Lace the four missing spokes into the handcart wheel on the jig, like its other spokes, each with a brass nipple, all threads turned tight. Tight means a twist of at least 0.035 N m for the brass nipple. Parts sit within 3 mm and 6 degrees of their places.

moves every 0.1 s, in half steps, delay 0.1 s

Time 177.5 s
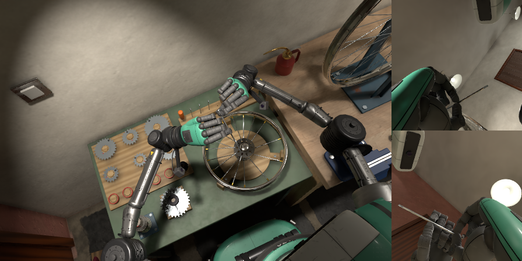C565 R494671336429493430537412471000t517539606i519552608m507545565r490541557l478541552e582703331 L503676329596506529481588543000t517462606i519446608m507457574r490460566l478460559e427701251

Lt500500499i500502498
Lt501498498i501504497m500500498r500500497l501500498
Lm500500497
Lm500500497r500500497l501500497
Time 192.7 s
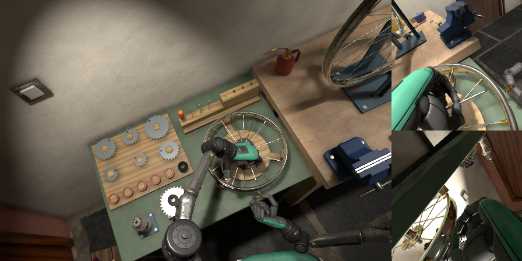C565 R527772303482469593402498480000t519534607i520553608m506545564r490542557l478541552e629738262 L521766327515597479404510473000t517461606i519448608m507456565r490458557l478458552e467694259

hold
hold
hold
R500498500497504500500 L503506500
R500498500496510502500 L506510500
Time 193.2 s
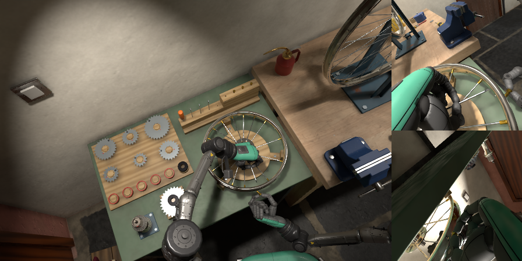C565 R526775304482469593402498480000t519534607i520553608m506545564r490542557l478541552e628738262 L521766327515597479404509473000t517461606i519448608m507456565r490458557l478458552e467694259

R498498499496512502500 L504512498
R498498499496510502500 L501510498
R498498499495510503500 L501510498
R498498499495512503500t500505497i500498499 L501508498
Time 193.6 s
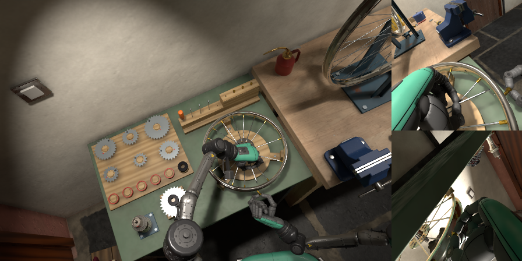C565 R527775304489472595401497488000t519534607i520553608m506545564r490542557l478541552e627740260 L521769327515597479404509473000t517461606i519448608m507456565r490458557l478458552e467695260

R498498499496512502500 L501506498
R500498500496510502500e489504498 L501502496502500501500
R500498500495510503500 L501502496506500502500
R498498499496510502500 L501504496512500505500
